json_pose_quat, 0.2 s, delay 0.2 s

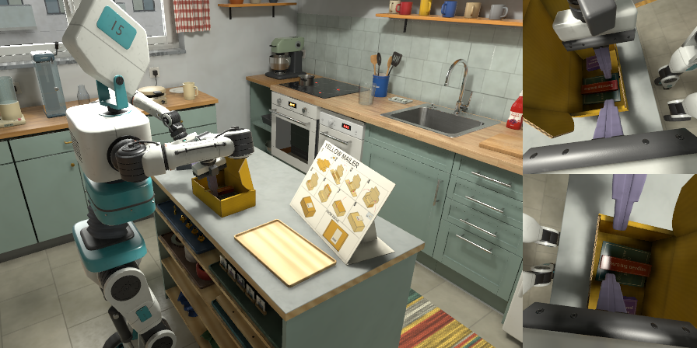R 411 18 39, 17 15 -97, 98 4 18, 0. L 398 129 92, 20 -50 -84, -98 -5 -20, 0. Base. Camera -203 -1300 808, 49 76 -43, 84 -54 0
{"right": {"position": [0.411, 0.018, 0.039], "rotation": [0.011, 0.686, 0.719, 0.111], "gripper": 0.000}, "left": {"position": [0.398, 0.129, 0.092], "rotation": [0.107, 0.679, -0.679, 0.258], "gripper": 0.000}, "base": [0.000, 0.000, 0.000]}

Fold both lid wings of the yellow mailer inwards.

{"right": {"position": [0.389, -0.019, 0.104], "rotation": [0.054, 0.677, 0.712, 0.177]}, "left": {"position": [0.398, 0.132, 0.101], "rotation": [0.106, 0.680, -0.679, 0.255]}}
